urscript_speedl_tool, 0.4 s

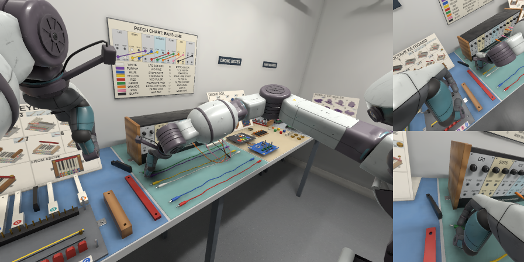R -178 452 627, -33 94 -10, -16 5 99, 0, tips 25 44 132, 28 68 135, 9 54 89. L -213 213 344, 25 96 -9, 49 -21 -85, 8, tips 24 -38 133, 26 -79 135, 9 -55 93. Base. Camera 450, 3 36 93, 100 -7 0

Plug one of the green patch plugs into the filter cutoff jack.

speedl(in_tool([-0.001, 0.000, 0.003, 0.00, 0.00, 0.00]), a=5) # right
rq_move(255) # right
set_thumb([0.000, -0.001, 0.002]) # right
set_index([-0.002, 0.004, 0.003]) # right
set_middle([0.000, 0.002, -0.014]) # right
speedl(in_tool([0.000, 0.000, 0.000, 0.00, 0.00, 0.00]), a=5) # left
rq_move(237) # left
set_thumb([0.000, 0.000, 0.000]) # left
set_index([0.000, 0.000, 0.000]) # left
set_middle([0.000, 0.000, 0.000]) # left
set_base([0.000, 0.000, 0.000])
